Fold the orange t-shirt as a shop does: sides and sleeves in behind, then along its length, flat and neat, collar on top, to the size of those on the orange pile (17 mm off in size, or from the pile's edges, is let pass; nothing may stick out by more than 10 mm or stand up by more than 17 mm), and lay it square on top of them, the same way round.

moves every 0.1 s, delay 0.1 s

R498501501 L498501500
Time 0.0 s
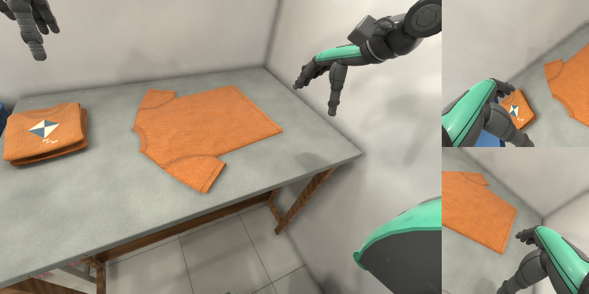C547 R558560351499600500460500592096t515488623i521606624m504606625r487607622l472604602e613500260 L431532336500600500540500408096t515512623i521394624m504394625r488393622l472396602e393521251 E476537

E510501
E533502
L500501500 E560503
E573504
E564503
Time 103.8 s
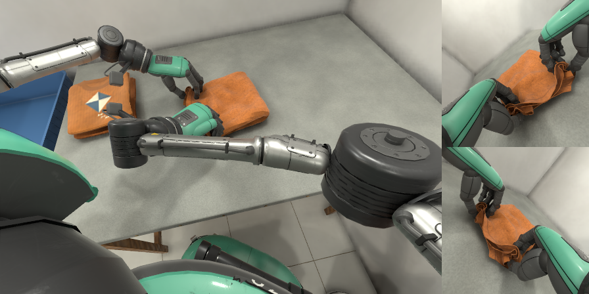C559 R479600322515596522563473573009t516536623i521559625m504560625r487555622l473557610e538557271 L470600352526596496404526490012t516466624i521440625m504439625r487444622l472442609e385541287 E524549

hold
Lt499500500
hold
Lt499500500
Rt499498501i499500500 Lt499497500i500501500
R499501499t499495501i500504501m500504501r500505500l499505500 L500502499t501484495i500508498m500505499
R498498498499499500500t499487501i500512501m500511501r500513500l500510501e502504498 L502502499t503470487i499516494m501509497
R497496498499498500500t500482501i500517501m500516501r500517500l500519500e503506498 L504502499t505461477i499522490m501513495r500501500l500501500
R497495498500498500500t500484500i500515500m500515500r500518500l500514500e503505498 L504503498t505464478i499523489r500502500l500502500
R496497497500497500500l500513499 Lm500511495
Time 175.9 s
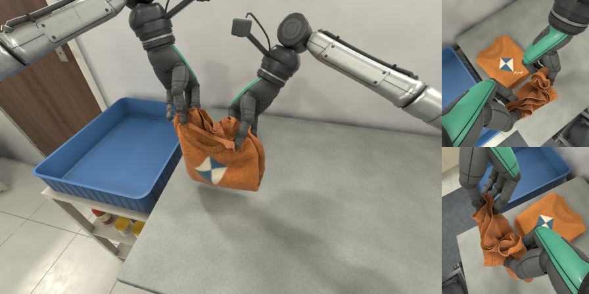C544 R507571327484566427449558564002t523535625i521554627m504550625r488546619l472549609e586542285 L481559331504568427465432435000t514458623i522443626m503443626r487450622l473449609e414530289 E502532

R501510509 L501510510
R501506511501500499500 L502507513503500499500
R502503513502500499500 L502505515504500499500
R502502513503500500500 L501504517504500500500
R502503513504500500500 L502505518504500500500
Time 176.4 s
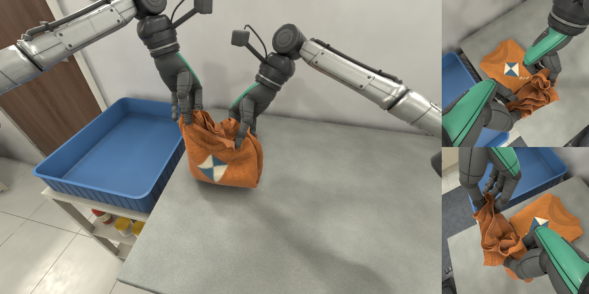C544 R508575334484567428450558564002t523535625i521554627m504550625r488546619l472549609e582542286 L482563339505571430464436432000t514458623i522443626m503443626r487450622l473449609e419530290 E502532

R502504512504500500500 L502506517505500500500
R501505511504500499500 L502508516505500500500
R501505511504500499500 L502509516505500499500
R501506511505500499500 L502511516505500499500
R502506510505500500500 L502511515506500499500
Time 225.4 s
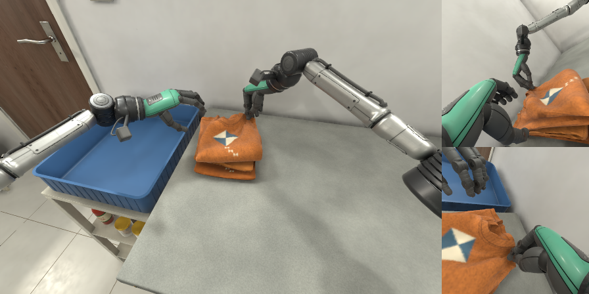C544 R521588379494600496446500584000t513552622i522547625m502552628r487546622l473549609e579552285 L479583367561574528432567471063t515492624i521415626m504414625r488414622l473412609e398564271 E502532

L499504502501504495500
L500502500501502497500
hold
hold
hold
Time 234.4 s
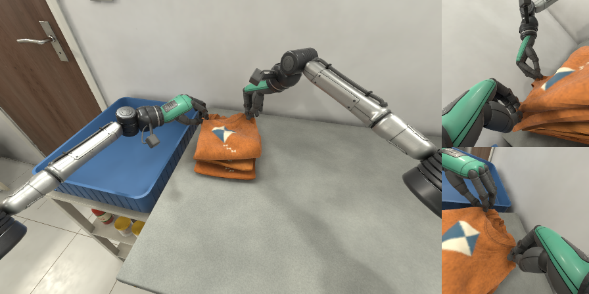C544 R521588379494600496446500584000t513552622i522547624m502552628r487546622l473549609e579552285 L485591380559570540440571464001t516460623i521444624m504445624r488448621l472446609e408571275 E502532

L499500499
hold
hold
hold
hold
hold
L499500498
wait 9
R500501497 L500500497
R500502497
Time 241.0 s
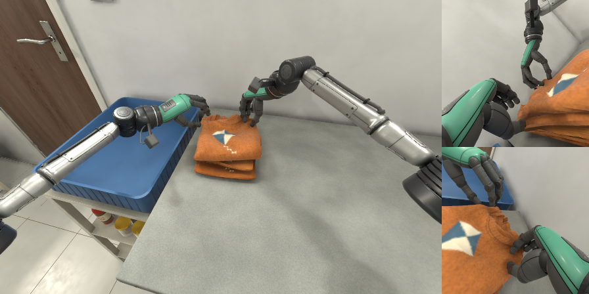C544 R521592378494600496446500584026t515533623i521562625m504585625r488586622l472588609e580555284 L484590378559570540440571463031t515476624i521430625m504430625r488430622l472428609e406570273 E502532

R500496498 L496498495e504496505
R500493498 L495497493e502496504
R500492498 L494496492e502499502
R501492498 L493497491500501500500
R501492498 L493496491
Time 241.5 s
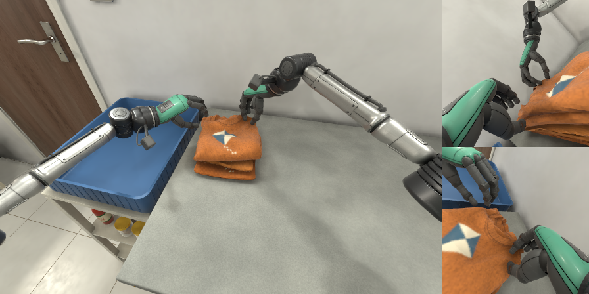C544 R521589378494600496446500584026t515533623i521562625m504585625r488586622l472588609e580553285 L482589376558570540440571463031t515476624i521430625m504430625r488430622l472428609e402569271 E502532

R501492498 L492496492
R500492498 L493496492
R500493498 L494497493
R500495498 L496498494500501500500
hold
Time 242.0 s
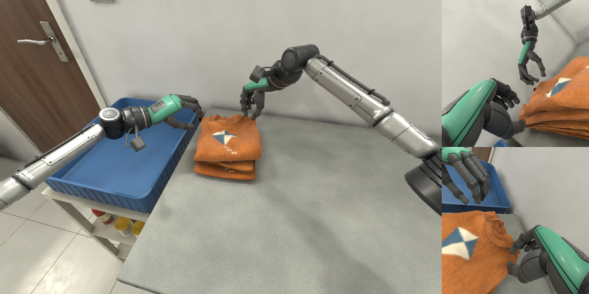C544 R521585378494600496446500584026t515533623i521562625m504585625r488586622l472588609e579552285 L478587372559570540440571464031t515476624i521430625m504430625r488430622l472428609e399568269 E502532

L499500498
hold
hold
R500498495501501500500t500492501i500507501m500494500r500495500l500493500e496497502 L498500495500499500500t500506500i500495500m500495500r500495500l500494500
R501495492502501501500m500489500r500489500l500488500 L495499492t500511500i500489500m500489500r500489500l500488500
R502493490504501502500m500488500r500488500l500487500 L494499489500499500500t500516500i500485500m500484500r500486500l500484500
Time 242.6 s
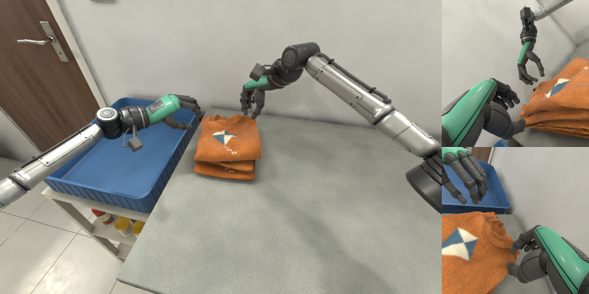C544 R521584377494600497446499584030t515529624i521565625m504582625r488583622l472584609e582551285 L477587371559571540440571464036t515479624i521427625m504427625r488427622l472425610e397568267 E502532

R501493488504502503500t500498500r500489500l500490500 L494499489500499500500t500517500i500483500m500483500r500484500l501487499
R501493486504503503500t500506499i499497499m500503500 L493499488500498500500t500518500i500483500m500483500r500483500l501489497
R502493485505503503500t500499500i499500500m500498500r500498500l500498500 L492499487t500513500i500487500m500487500r500486500l500490496
R501493483506503503500t500501500i500499500m500499500r500499500l500499500 L493500485500498500500
R501493482507503503500t501505498i500497499m500495499 L493500485499498499500
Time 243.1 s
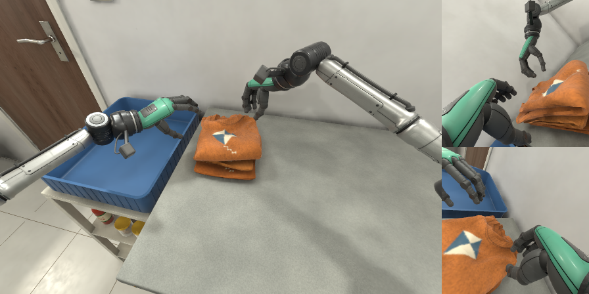C544 R522580372489599506451489586029t515527624i521567625m504574625r488571622l472572609e591554279 L474586365558571541440571462086t515503625i521402626m504403625r487403622l472404607e391567261 E502532

R500496481507503504500t500498500i500501500m500496500 L494500484499497499500t500501500
R500498479507504504500i500502500 L496500484500497500500
R499499477508505504500 L497501485500497500500
R499500475509505504500 L497501485500497500500
R498501473510505504500e513508484 L498502484500496500500
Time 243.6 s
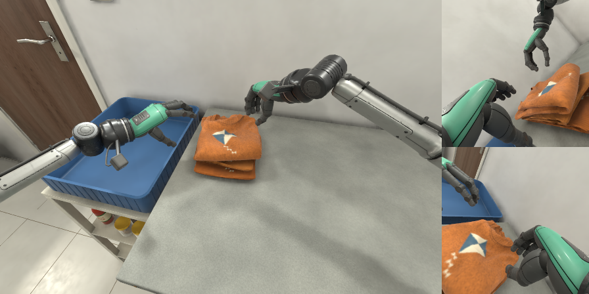C544 R521578362483596522459473587029t515525624i521569625m504569625r488570622l472571609e601559270 L471586358556571543443571458089t515505625i521401626m504401625r487401622l472401605e385565254 E502532

R497501472510506503500 L499502484500496500500
R497501472510506503500 L500502484500496499500
R496501472510506502500 L500503485500496499500
R496501474510506502500 L501503486500496500500
R496502476510506502500 L501503486500496500500
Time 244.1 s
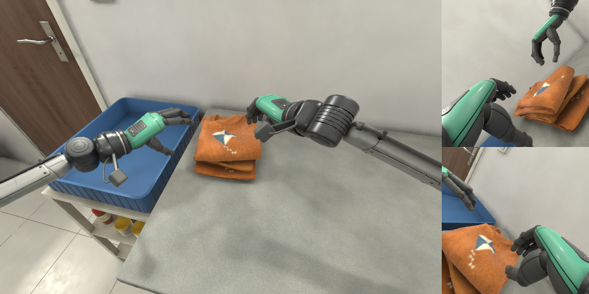C544 R519578348481589541470455584029t515525624i521569625m504569625r488570622l472571609e608564260 L471588350553570547447571454089t515505625i521401626m504401625r487401622l472401605e381562248 E502532

R496503477509505502500 L502502486500495500500
R495504479508505501500 L504503486500495500500
R495507481508505501500 L506502487500496500500
R495511483507505501500 L508503487500497500500
R495513484507505501500 L510503487500496500500
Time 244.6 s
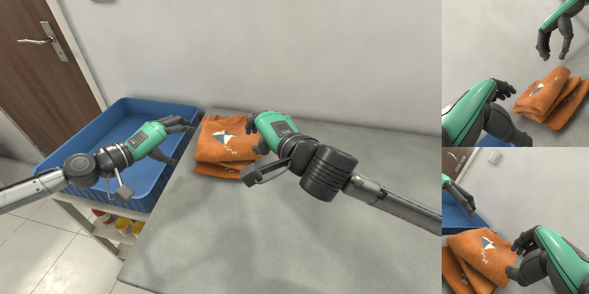C544 R517580338483580557480441578029t515525624i521569625m504569625r488570622l472571609e607572253 L473589344549570551451571449089t515505625i521401626m504401625r487401622l472401605e378555247 E502532

R495513485507504500500e493514495 L511503487500496500500
R495514487506504500500e493512496 L511503488500497501500
R495514488505504500500 L512504489500497501500
R496514490504504500500 L512503490500497500500
R496514491504503500500 L511503491500498500500
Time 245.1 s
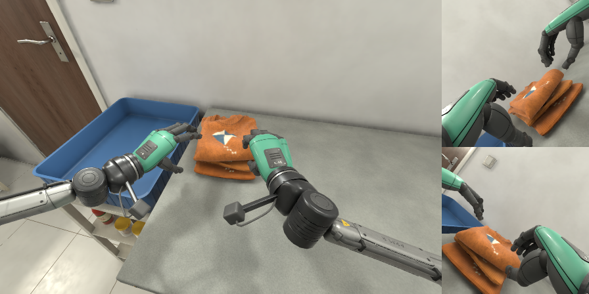C544 R515586332487574566487432572029t515525624i521569625m504569625r488570622l472571609e604580249 L479590338545571554455571446089t515505625i521401626m504401625r487401622l472401605e379553250 E502532

R497511493503502500500 L509502492500498500500
R497509494502502500500 L507502493500498500500
R499505497502501500500
R499503498
hold
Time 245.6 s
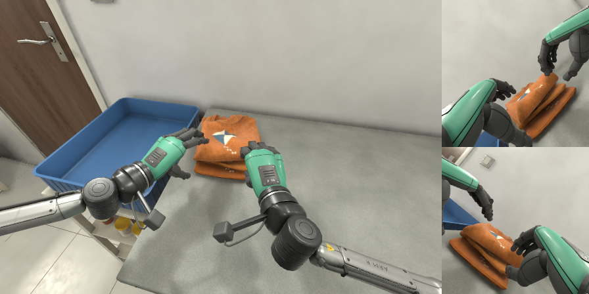C544 R514590330489570570490429570029t515525624i521569625m504569625r488570622l472571609e602583246 L483591335544571556456571445089t515505625i521401626m504401625r487401622l472401605e380554252 E502532

hold
R499500501500501500500
R498500503
R496500505500502500500
R496501506500503499500
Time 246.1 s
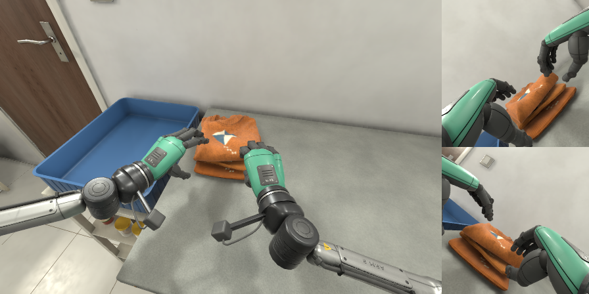C544 R513590331490570570490429570029t515525624i521569625m504569625r488570622l472571609e600584248 L483591336544571556456571445089t515505625i521401626m504401625r487401622l472401605e380554252 E502532

R495501507500503499500
R495501507500502500500
R496502507500502500500
R497503506500502500500
R497504505
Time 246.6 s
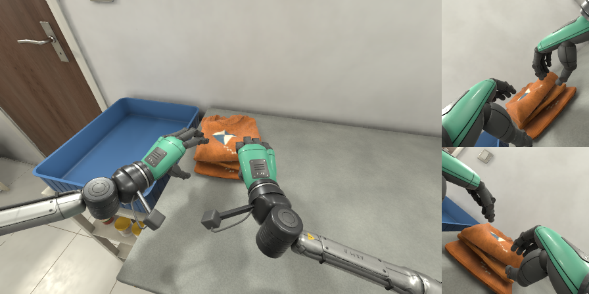C544 R511591335494571570493429570029t515525624i521569625m504569625r488570622l472571609e595586251 L483591336544571556456571445089t515505625i521401626m504401625r487401622l472401605e380554251 E502532

R498504503501501500500
R499503501
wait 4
R500501498
hold
hold
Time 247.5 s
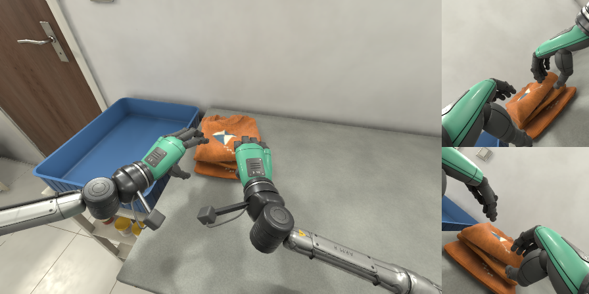C544 R510592337494570571494429570029t515525624i521569625m504569625r488570622l472571609e594587251 L483591336544571556456571445089t515505625i521401626m504401625r487401622l472401605e380554251 E502532

R500501499
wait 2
R500502500t500501500i500498500m500498500r500497500l501497500
R500504502t500504500i500495500m500495500r500494500l501495500
R500505503r500494500l500495500
R499505503t500504500i500495500m500495500r500494500l500495500
R499505503t500503500i500495500m500495500r500494500l500495500
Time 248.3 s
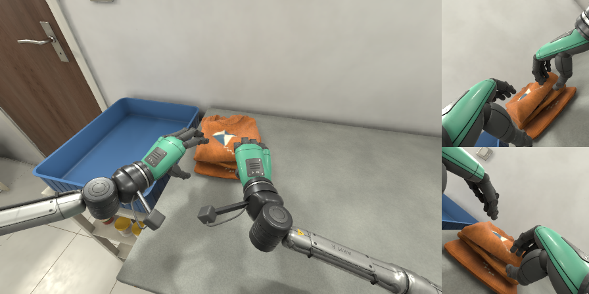C544 R510594338494570571494429570021t515528624i521564625m504565625r488564622l472566609e594587251 L483591336544571556456571445089t515505625i521401626m504401625r487401622l472401605e380554251 E502532

R499505503t500503500i500495500m500495500r500494499l500495500
R500505503t500503500i500495500m500495500r500494499l500495500
R500504502t500504500i500495500m500495500r500494500l500495500
R500502501t500504500i500495500m500495500l500495500
Rt500504500i500495500m500495500r500495500l500495500e498498507
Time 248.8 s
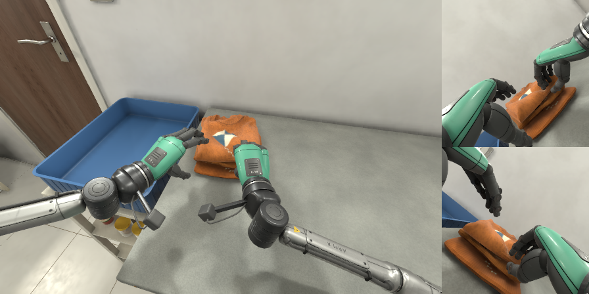C544 R510596340494570571494429570009t515533624i521557626m504557625r488555622l472558609e593588252 L483591336544571556456571445089t515505625i521401626m504401625r487401622l472401605e380554252 E502532

R499501499t500504500i500494500m500495500r500494500l500495500
Rt500504500i500494499m500495500r500494500l500495500
Rt500505500i500493498m500494500r500495500l500495500
Rt500505500m500495500l501496500
Rt500507500
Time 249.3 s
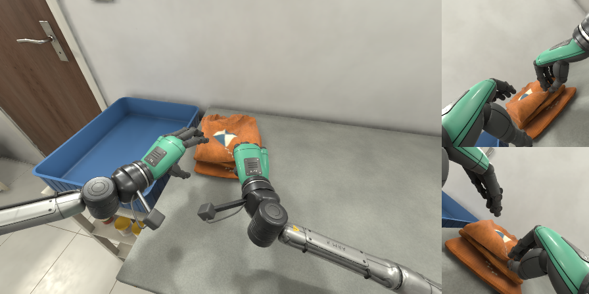C544 R510596340494570571494429570000t515536625i521551626m504550626r487548622l472551609e593587252 L483590335544571556456571445089t515505625i521401626m504401625r487401622l472401605e379553251 E502532

Rt501507498i500497499m500497498
Rt502516494i499492497m501494497
Rt503524490i498488495m501492496
Rt503526490i498487495m501492496
hold
Rt503523490i499485494
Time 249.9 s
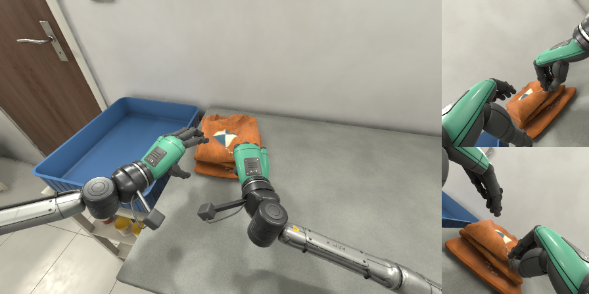C544 R510596340494570571494429570000t515540625i520551626m503548626r487547622l473549609e593587252 L483590335544571556456571445089t515505625i521401626m504401625r487401622l472401605e379554251 E502532

Rt503523490
hold
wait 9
R500501498
R499501496500501500500
R499500495
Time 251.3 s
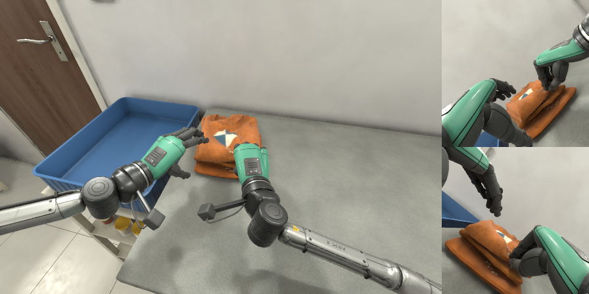C544 R510596340494570571494429570000t513540624i518551626m503548626r487547622l473549609e593587252 L483590335544571556456571445089t515505625i521401626m504401625r487401622l472401605e379554251 E502532

R498500494500501500500
R498500494500501500500
R498499494500501500500
R498498494500502500500
R498497495
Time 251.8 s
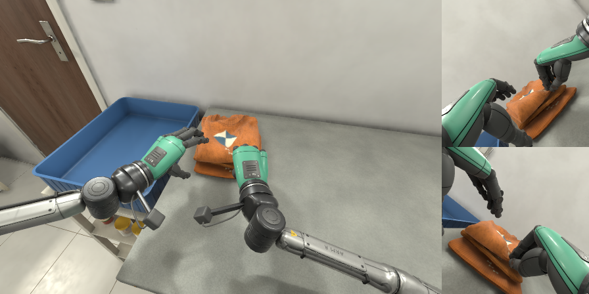C544 R509595338496570571496429570000t513540624i518551626m503548626r487547622l473549609e592589252 L483590335544571556456571445089t515505625i521401626m504401625r487401622l472401605e379554251 E502532

R498496496500502500500
R499495496
R499496496500501500500
R499497497
hold
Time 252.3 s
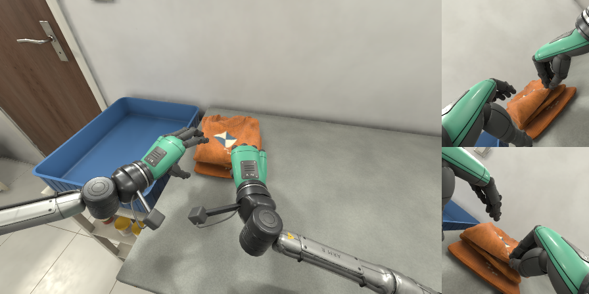C544 R508593336498571571498429571000t513540624i518551626m503548626r487547622l473549609e590589252 L483590335544571556456571445089t515505625i521401626m504401625r487401622l472401605e379554251 E502532

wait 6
Li500497499m500497499r500497499l501499499
Lt501493501i501497499r499497499l499499500
Lt500494501i501497499m501497499r499497499
Lt500494501i501497499m501497499r499497499l499499500
Lt500494501i501497499m500497500r500497499l500499499
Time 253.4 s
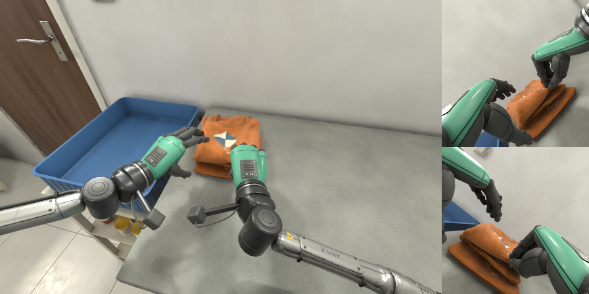C544 R508593336498571571498429571000t513540624i518551626m503548626r487547622l473549609e590589252 L483590335544571556456571445087t515500625i522398624m504398624r487398621l471401605e379554251 E502532

Lt501494501i500497499m500497500r500497499
Lt501494501i500497499m500497500r500497499
Lt501494501i500497499m500497500r500497499l499499500
Lt501494501i500497499m500497500r500497499l499499500
Lt501494501i500497499m500497500r500497499
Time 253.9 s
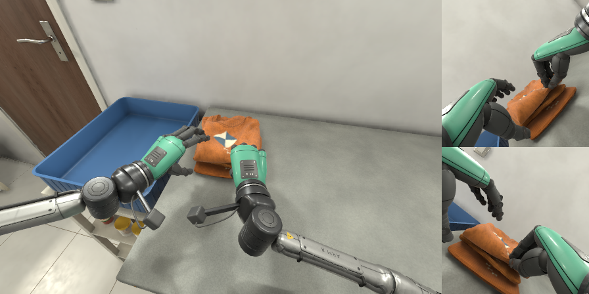C544 R508593336498571571498429571000t513540624i518551626m503548626r487547622l473549609e590589252 L483590335544571556456571445083t516491627i522393623m504393624r486393619l472403606e379554251 E502532

Lt501494500i500497499m500497499r500497499l500499499
Lt501493500i500497499m500497499r500497499
Lt501493500i500497499m500497499r500497499l500499499
L501501500500501501500t501494500i501497499m500497499r500497499l500499500
L501501501499502501500t501494500i501497499m500497499r500497499
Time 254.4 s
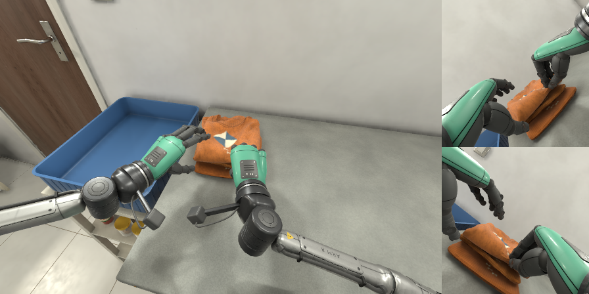C544 R508593336498571571498429571000t513540624i518551626m503548626r487547622l473549609e590589252 L483591335544571555456571445078t518481627i522389621m504389623r486389618l472405607e380553252 E502532

L501501503498503501500i500497499m500497499r499497499
L501501504498504502500i500497499m500497499r499497499
L502502504497504502500i500497499m500497499r500497499l500499499
L502503505497504502500i500498499m500497499r500497499
L503504506497504503500t500499500m500497499r500497499l500498499
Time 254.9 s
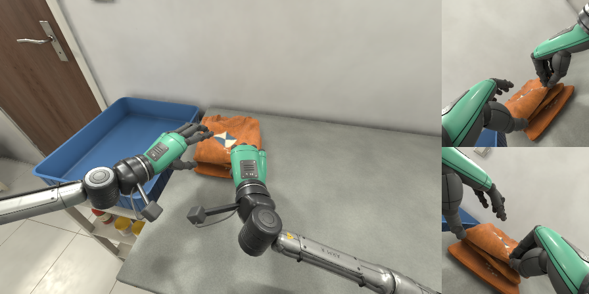C544 R508593336498571571498429571000t513540624i518551626m503548626r487547622l473549609e590589252 L484591338545574550451567445078t519477627i523384620m504384622r486384616l472403606e380551255 E502532

L504505507498504503500i500499499m500497499r500497499l499497499
L505506507498504503500t500499500m500497499
L506506507498503502500i500499499m500497499r500498499l499498499
L506504507499502501500t500499499r500498499e511495519
L505502507499501501500i500499500e511494518
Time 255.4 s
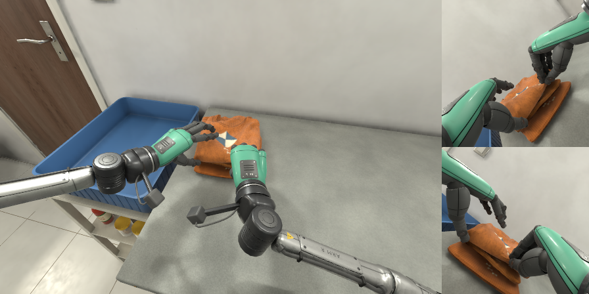C544 R508593336498571571498429571000t513540624i518551626m503548626r487547622l473549609e590589252 L486594342545578543444562445078t518476627i523387621m504380620r486380615l471400605e384548261 E502532

L504500506t500498499m500499500l500498499e510498515
L503500505t501496499l500498499e509501512
L502501502t501494499i500499499m500499500e508502510
Lt501494499i500499499m500499500
L500500499t501495499i500498499l500499499
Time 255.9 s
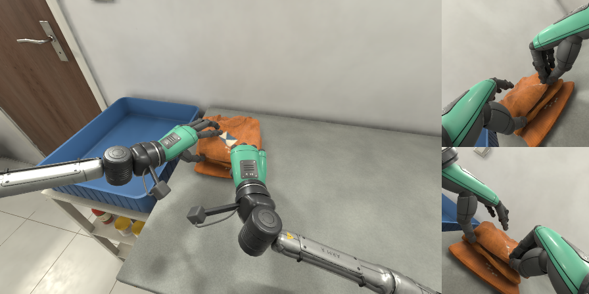C544 R508593336498571571498429571000t513540624i518551626m503548626r487547622l473549609e590589252 L488595345545579542443561445074t519471626i523386620m504378620r486379614l471397603e385546264 E502532

Li500497498m500499500
Li500497498m500499500l499498499
Li500497499l499498499
L500500499i500497499m500499500l499498499
L499499500i501497499m500499500
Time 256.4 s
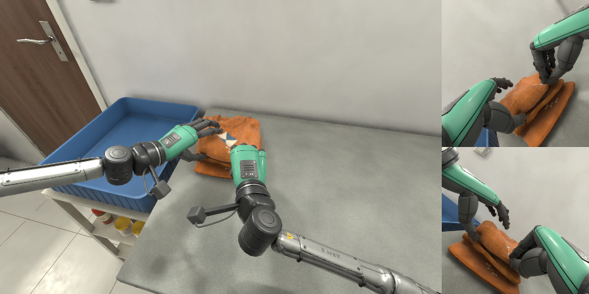C544 R508593336498571571498429571000t513540624i518551626m503548626r487547622l473549609e590589252 L488595345544579542443562445074t520468625i523381618m504376620r486379614l470395602e385546264 E502532

L499499503m500499500l500499499
L498499505i500499499m500499500
L499500505i500499499m500499500e507500509
L500501505m500499500l500499499e508500510
L500503504i500499500m500499500l500499499e508503509
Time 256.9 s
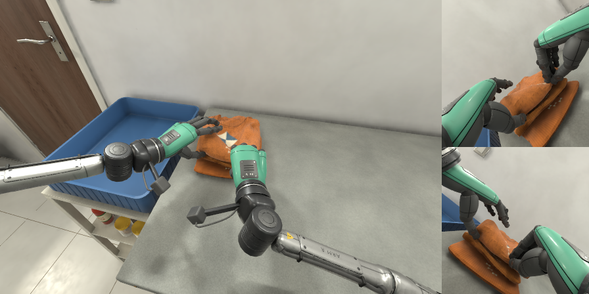C544 R508593336498571571498429571000t513540624i518551626m503548626r487547622l473549609e590589252 L487595348545579542443561445074t520467625i523382618m504374620r486379614l471398604e386545266 E502532

L500505501m500499500e506506507
L499506499m500498499l499499500e506507506
L499507499i500499499l499499500e506507505
L500504499i500499499e506506505
L500503497i500498499l500499499e505504505
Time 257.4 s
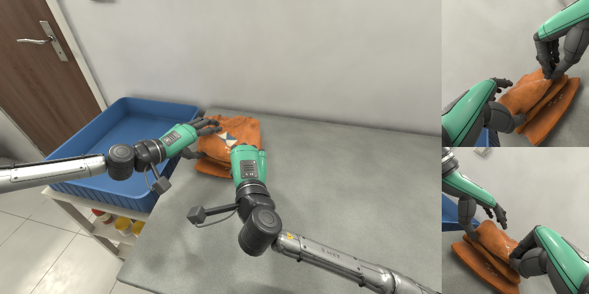C544 R508593336498571571498429571000t513540624i518551626m503548626r487547622l473549609e590589252 L487597349544579542443561445076t520467625i523381618m504372619r486379614l470399604e387547266 E502532

L500502495i500497498l500499499e504503505
L500501495i500497498e503503504
L500501494i500499499l500499499e503504503
L500500494i500499499l500499500e503504502
L500500493e503504502
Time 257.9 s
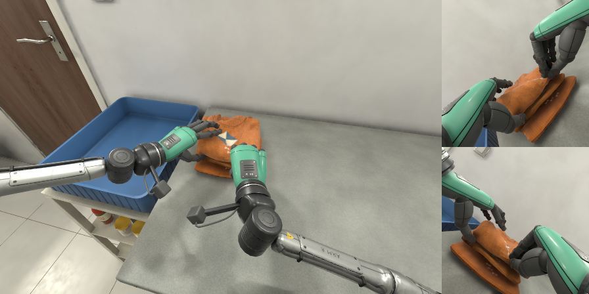C544 R508593336498571571498429571000t513540624i518551626m503548626r487547622l473549609e590589252 L487598347544579542443561445076t520467625i523380618m504372619r486379614l471402606e386546265 E502532

L500500492i500499499e502503502
L500501492i500499499e502503502
L499500493l500499499e502504502
L499500493i500499499e502504502
L500500493l500498499e502502503
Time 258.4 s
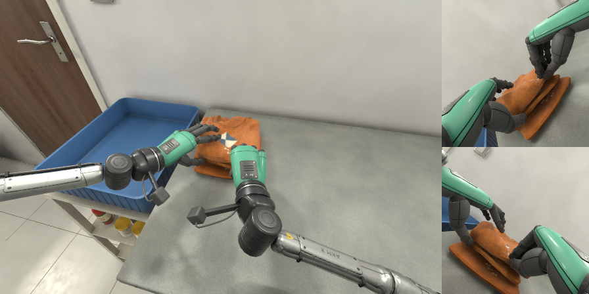C544 R508593336498571571498429571000t513540624i518551626m503548626r487547622l473549609e590589252 L487598344545579542443562445074t520467625i523385620m504372619r486379614l471401605e385546264 E502532

L500500494i500499499l499497499e503502504
L500500495e503502504
L500500496i500499499e504503504
Ll500499499e504503505
Li500498499
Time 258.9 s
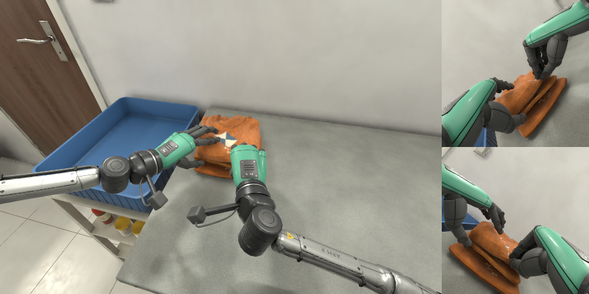C544 R508593336498571571498429571000t513540624i518551626m503548626r487547622l473549609e590589252 L487598342545579543443562445072t520467625i522389622m504372619r486379614l470397603e384546263 E502532

Li500498499
Li500498499l500499500
hold
Lt495515500i499507503m500524507r502518507l501504502
L500497498501500500500t495517500i499512503m500530507r502523507l502508504
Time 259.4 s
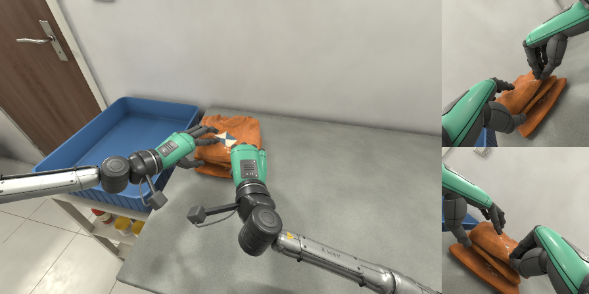C544 R508593336498571571498429571000t513540624i518551626m503548626r487547622l473549609e590589252 L487598341545579542443562445071t520467625i522390623m504373619r486380615l471399604e384546263 E502532

R501501498500499500500 L500494498t496514499i499514502m500528504r501524505
R501501498500498500500 L500491498501499499500i500510500r500516502l501509503
R501501499500498500500 L500490497501498498500i500506499m500511500r500513500l500510502
R500501499500498500500 L500490496502498498500i500508499m500512500r500513500
R500501499500498500500 L500491496502498498500i500511500m500512500r500512500l500506500
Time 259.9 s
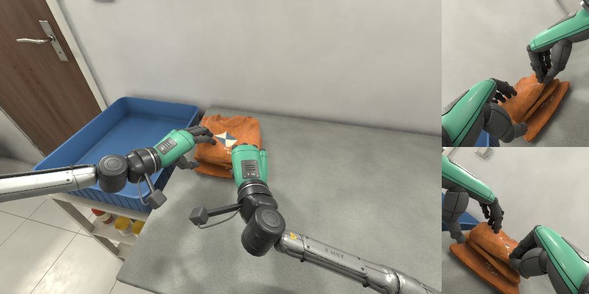C544 R508593336496571571496429571000t513540624i518551626m503548626r487547622l473549609e592589252 L486594341545577545445563445060t515484624i521408626m504408625r487412621l473414609e383544262 E502532

R500502498500498500500 L500495495502499498500i500511500m500512500r500505500l500505500
R501502498500497500500 L499497496503498498500i500504500m500505500r500504500
L498499495503498497500i500505500m500504500
R500501499501498500500 L499500495503498497500t500497500i500502500m499500500
R500502499501498500500 L499501496503498498500t500501500m500502500
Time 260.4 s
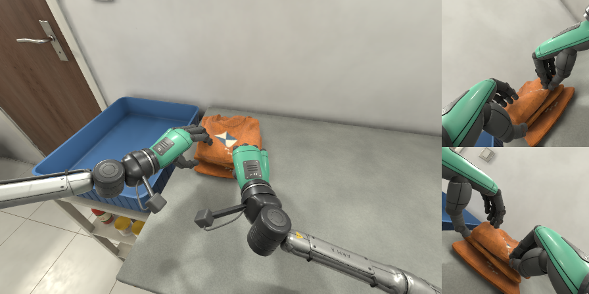C544 R508593336493571570493429570000t513540624i518551626m503548626r487547622l473549609e594587251 L486591339547573550450568447048t515484624i521421626m504421625r487421621l473420609e382547259 E502532

L499501496503499498500t500501500i500501500m500501500
hold
hold
hold
hold
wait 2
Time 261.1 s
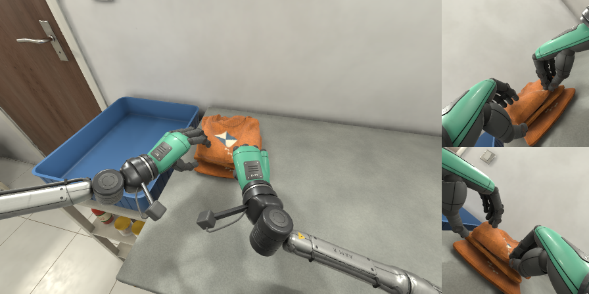C544 R508594336492570571492429570000t513540624i518551626m503548626r487547622l473549609e594587251 L486591339548570553452571448047t515484624i521422626m504422625r487422621l473420609e381549258 E502532

L501503500500499500500t500495500i500506500m500505500r500505500l500505500
L501507502500498500500t500490500i500511500m500510500r500510500l500510500
L502510502t500497500i500502500m500501500r500506500l500506500
L503511502t500494499i500503499m500501499r500506500l500505500
L503510502t500498500i500504500m500504500l500503500
L502509502t500497500i500505500m500504500
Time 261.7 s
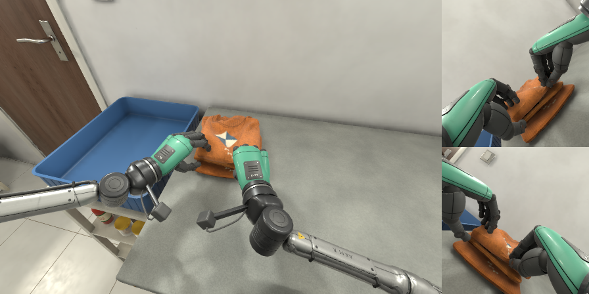C544 R508594336492570571492429570000t513540624i518551626m503548626r487547622l473549609e594587251 L487596340547570553453571447034t515477624i521429625m504427625r487431622l473428609e383552260 E502532

L502508502t500498500m500504500
L502507502i500502499m499500500r500504500l500504500
L501504501t500495499i500504499m500501500r500505500l500505500
L501501500t500501500i500501500m500499500r500501500l500501500
Lt500498500i500502500m500501500r500502500l500502500
